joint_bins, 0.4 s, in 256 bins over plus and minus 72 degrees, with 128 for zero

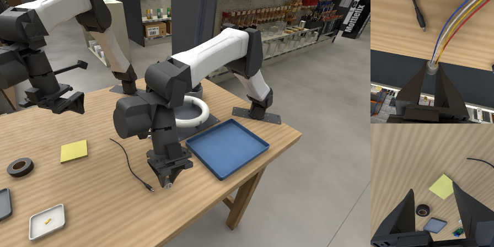R joints 1 24 76 80 90 -3, 396 -297 117, 0 -1 -100, -6 100 -1, 75. L joints 31 47 54 66 118 74, 517 73 62, 42 30 -86, -69 71 -9, 21. Camera 764 186 469, -75 -21 -63, -29 96 3

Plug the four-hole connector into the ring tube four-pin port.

128 128 128 128 128 128 255 143 120 114 133 121 87 59
